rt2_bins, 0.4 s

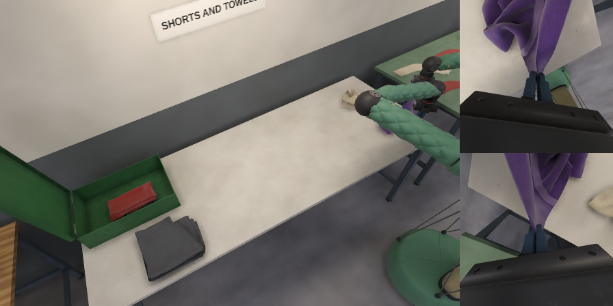R 743 -234 173, 0 0 -100, 71 71 0, 3. L 593 -83 159, 0 0 -100, -71 -71 0, 6. Base. Camera -43 1312 1317, 63 -21 -75, -44 -89 -11

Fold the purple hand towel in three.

0 128 127 178 129 128 112 255 134 141 174 129 128 111 238 128 128 128
